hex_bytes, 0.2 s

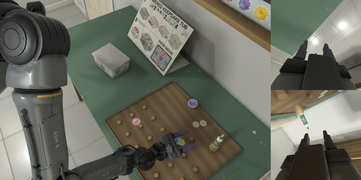R 207 792 340, 90 11 43, -40 -19 90, 50. L -471 768 882, 0 100 1, -43 1 -90, 56. Base. Camera 923, -1 81 59, 100 1 0

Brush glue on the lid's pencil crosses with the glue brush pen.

8E26348C08656CC61179280080080080080080068B800800800
